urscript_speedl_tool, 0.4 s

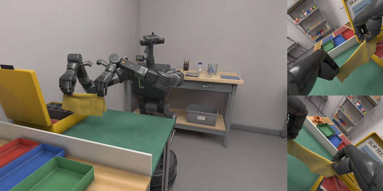R -413 294 1003, -1 99 -12, -5 -12 -99, 0, tips 15 41 123, 20 55 125, 4 56 124, -13 51 121, -27 53 110. L -250 295 993, -17 98 -6, 34 12 93, 0, tips 14 -35 124, 17 -48 125, 3 -45 124, -13 -47 122, -28 -49 110. Base. Camera 1307, 1 29 96, 100 -2 0

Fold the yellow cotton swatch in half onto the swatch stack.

speedl(in_tool([-0.006, -0.002, 0.003, 0.00, 0.01, 0.00]), a=5) # right
rq_move(255) # right
set_thumb([0.000, 0.000, 0.000]) # right
set_index([0.000, 0.000, 0.000]) # right
set_middle([0.000, 0.000, 0.000]) # right
set_ring([0.000, 0.000, 0.000]) # right
set_little([0.000, 0.000, 0.000]) # right
speedl(in_tool([0.008, 0.000, 0.002, 0.00, -0.01, 0.00]), a=5) # left
rq_move(255) # left
set_thumb([0.000, 0.000, 0.000]) # left
set_index([0.000, 0.000, 0.000]) # left
set_middle([0.000, 0.000, 0.000]) # left
set_ring([0.000, 0.000, 0.000]) # left
set_little([0.000, 0.000, 0.000]) # left
set_base([0.173, -0.192, -0.485])
